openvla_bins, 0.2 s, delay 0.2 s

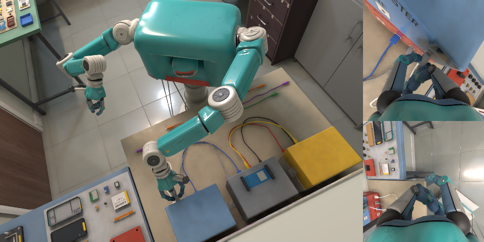R -372 -41 1021, -17 83 53, 47 -40 79, 0, tips 0 24 80, 13 0 123, 0 -5 97, -13 0 123. L -20 283 880, 35 81 48, 26 41 -88, 0, tips 0 -24 80, 13 0 123, 0 5 97, -12 0 123. Base. Camera 1021, -13 -44 -89

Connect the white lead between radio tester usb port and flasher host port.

128 128 128 128 128 128 0 128 128 128 128 128 128 128 128 128 128 128 128 129 128 128 125 125 135 0 128 128 128 128 128 128 128 128 128 128 128 128 128 128 128
